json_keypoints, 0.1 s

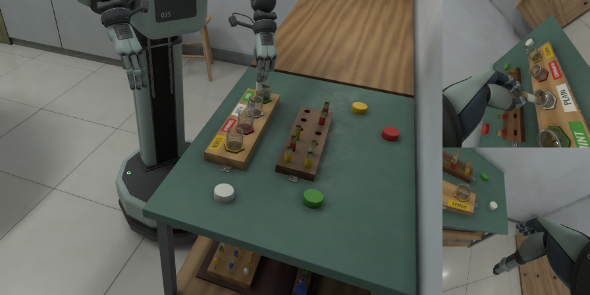R 492 -265 232, 0 0 -100, 100 0 0, 81, tips 13 -10 103, 18 89 104, 3 90 105, -11 90 102. L 499 90 153, 0 -1 -100, -93 37 0, 10, tips 13 -29 105, 20 -52 105, 5 -51 105, -9 -34 52. Base. Camera 1320 -500 667, -69 40 -61, 48 88 3
{"right": {"points": [492.1, -265.2, 351.5, 441.6, -265.0, 231.6, 542.2, -265.0, 231.4], "thumb": [12.5, -10.3, 103.3], "index": [17.8, 89.0, 104.3], "middle": [3.3, 89.6, 105.3], "ring": [-10.6, 89.9, 102.2]}, "left": {"points": [499.1, 91.3, 272.7, 485.0, 96.0, 152.6, 513.2, 84.9, 152.7], "thumb": [12.7, -28.8, 104.8], "index": [19.8, -52.4, 105.5], "middle": [5.0, -50.9, 105.4], "ring": [-8.7, -34.2, 51.5]}, "base": [0.0, 0.0, 0.000]}

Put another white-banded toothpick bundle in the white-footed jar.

{"right": {"points": [492.5, -264.9, 351.2, 441.8, -264.7, 231.4, 542.4, -264.7, 231.1]}, "left": {"points": [496.0, 95.1, 256.0, 488.9, 95.6, 135.8, 507.5, 88.3, 136.3], "thumb": [12.8, -34.6, 103.1], "index": [19.4, -49.2, 104.6], "middle": [5.0, -48.8, 104.6], "ring": [-8.8, -34.2, 52.0]}, "base": [0.0, -0.1, 0.000]}
